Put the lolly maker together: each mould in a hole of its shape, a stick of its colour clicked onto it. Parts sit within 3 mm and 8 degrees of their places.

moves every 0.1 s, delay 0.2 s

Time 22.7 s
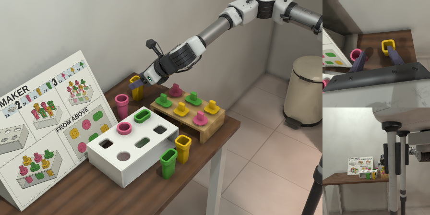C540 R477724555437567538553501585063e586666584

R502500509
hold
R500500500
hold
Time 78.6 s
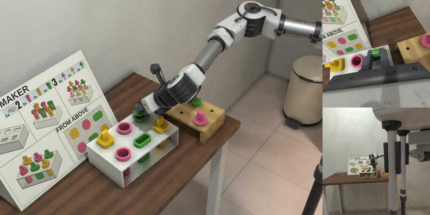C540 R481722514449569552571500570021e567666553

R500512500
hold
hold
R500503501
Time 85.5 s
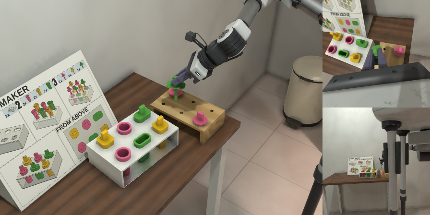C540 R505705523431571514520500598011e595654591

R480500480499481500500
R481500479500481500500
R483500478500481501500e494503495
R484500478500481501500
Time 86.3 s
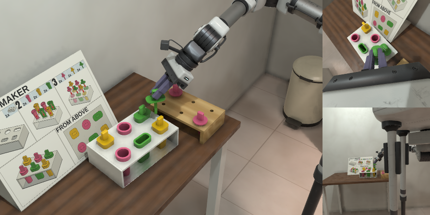C540 R489705503436571472461501592011e589658586

R487500471500481500500
R488501468500482500500
R489502467500483500500
R492504474500487500500
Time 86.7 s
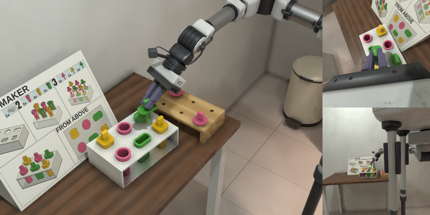C540 R484705491445572457439501580011e582663579

R495506484500492500500
R498504493
R500501498500499501500
hold
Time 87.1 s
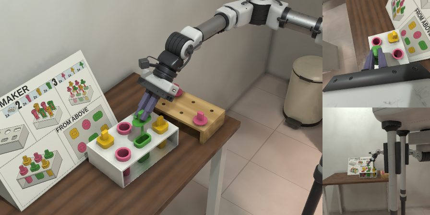C540 R481707483451572450429501571011e577667573

hold
hold
R499506500
R499513499
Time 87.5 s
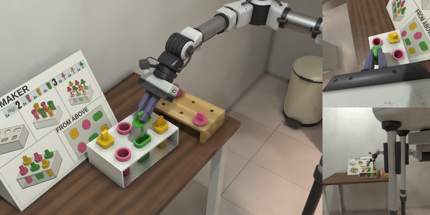C540 R482707483451571450429501570011e578667574

R500523499
R501529500
R500528501
R500524501
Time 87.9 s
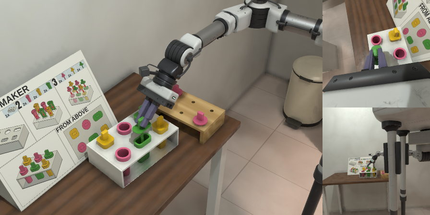C540 R482717483451571450429500570011e577672574

R500521501
R500519500
R500515500
R500512500
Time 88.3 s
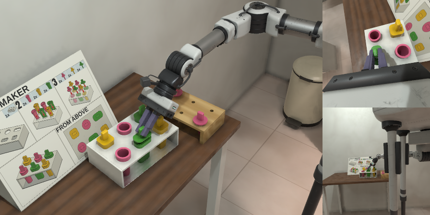C540 R482723483450571450429500570011e577676574

hold
hold
R500503500
R500501500
R500500500
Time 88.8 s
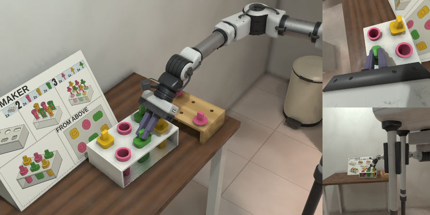C540 R482724483451571450429500570011e577677574

hold
hold
R500500500500501499515
hold
R500500500500500500500
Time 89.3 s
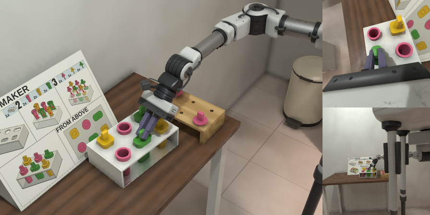C540 R482724483451571450430501571011e577676574

hold
hold
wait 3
R501494501
R503487502500500500516
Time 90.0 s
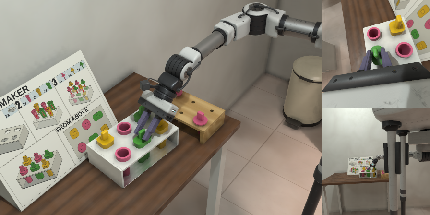C540 R482724483451571450429501571026e577676574

R505479504
R508476506
R518480512500499500500
R528485518500498500500
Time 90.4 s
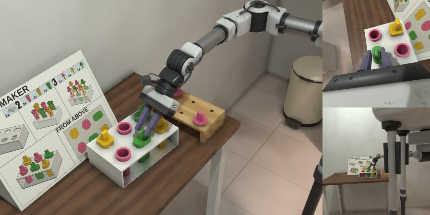C540 R484716485451571450429501571029e579672576

R537492524500497500500
R543498527500497500500
R546500528500497499500
R547501528500496499500
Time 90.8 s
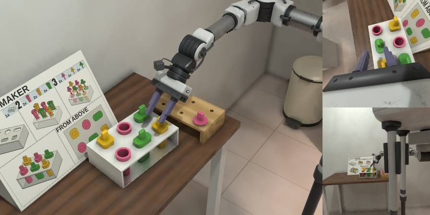C540 R496712493452571449428500569042e591670589

R546505528499496500500
R545509527499496500500
R541515525500497499500
R535518521500497499500
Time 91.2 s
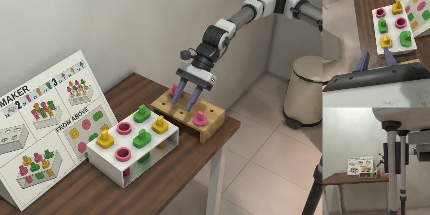C540 R519714506454570446424501565042e610672603

R524517515
R514512509
R507506504
hold
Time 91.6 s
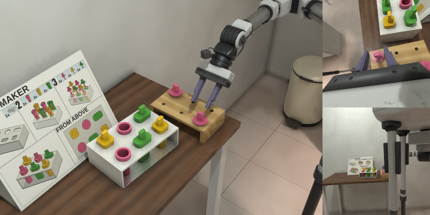C540 R530720513456571444422501563042e622676608

hold
hold
hold
R499503499
R499506498
